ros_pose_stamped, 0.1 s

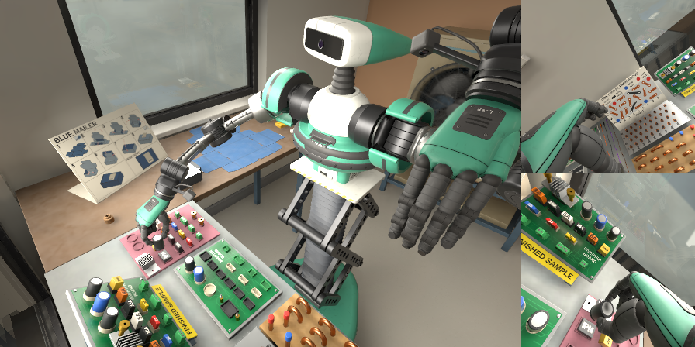R 579 -210 116, 0 1 -100, 100 1 0, 14, tips 15 26 124, 15 68 125, 7 44 68, -10 41 61, -22 40 55. L 439 388 539, 0 0 -100, -100 0 0, 96, tips 15 12 123, 21 -106 124, 4 -106 125, -13 -107 122, -28 -104 102. Base. Camera 775 449 783, -56 -60 -57, -73 69 0
right_pose: {position: {x: 0.5795, y: -0.2101, z: 0.1160}, orientation: {x: -0.704, y: -0.710, z: -0.004, w: 0.001}}
right_gripper: {position: 0.0144}
right_thumb: {thumb_x: 0.0150, thumb_y: 0.0264, thumb_z: 0.1241}
right_index: {index_x: 0.0149, index_y: 0.0680, index_z: 0.1249}
right_middle: {middle_x: 0.0066, middle_y: 0.0436, middle_z: 0.0684}
right_ring: {ring_x: -0.0103, ring_y: 0.0408, ring_z: 0.0610}
right_little: {little_x: -0.0216, little_y: 0.0404, little_z: 0.0553}
left_pose: {position: {x: 0.4387, y: 0.3877, z: 0.5391}, orientation: {x: 0.707, y: -0.707, z: 0.000, w: 0.000}}
left_gripper: {position: 0.0960}
left_thumb: {thumb_x: 0.0151, thumb_y: 0.0120, thumb_z: 0.1231}
left_index: {index_x: 0.0211, index_y: -0.1057, index_z: 0.1242}
left_middle: {middle_x: 0.0040, middle_y: -0.1062, middle_z: 0.1253}
left_ring: {ring_x: -0.0125, ring_y: -0.1069, ring_z: 0.1215}
left_little: {little_x: -0.0281, little_y: -0.1044, little_z: 0.1022}
base: {forward: 0.0000, left: 0.0000, turn_left: 0.000}

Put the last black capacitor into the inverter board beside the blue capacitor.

right_pose: {position: {x: 0.5642, y: -0.1537, z: 0.1167}, orientation: {x: -0.703, y: -0.711, z: -0.003, w: 0.002}}
right_gripper: {position: 0.0003}
right_thumb: {thumb_x: 0.0152, thumb_y: 0.0300, thumb_z: 0.1234}
right_index: {index_x: 0.0153, index_y: 0.0656, index_z: 0.1251}
right_middle: {middle_x: 0.0066, middle_y: 0.0436, middle_z: 0.0683}
right_ring: {ring_x: -0.0105, ring_y: 0.0410, ring_z: 0.0607}
right_little: {little_x: -0.0212, little_y: 0.0404, little_z: 0.0553}
left_pose: {position: {x: 0.4386, y: 0.3877, z: 0.5390}, orientation: {x: 0.707, y: -0.707, z: 0.000, w: 0.000}}
base: {forward: -0.0001, left: 0.0000, turn_left: 0.000}
